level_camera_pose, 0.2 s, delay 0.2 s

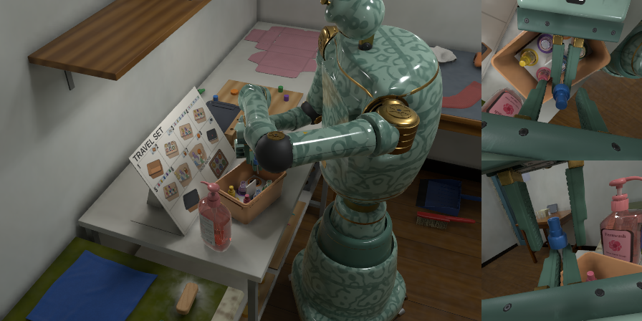R 35 954 1149, 13 0 -99, -99 0 -13, 6. L 35 927 1151, 4 100 -1, 100 -4 2, 43. Base. Camera 1898, -1 63 78, 100 2 0
R509739537513500401401500487006 L509732538504600499600496502043 B500500500

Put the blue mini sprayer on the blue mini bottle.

R509739537513500401401500487000 L509732538504600499600496502000
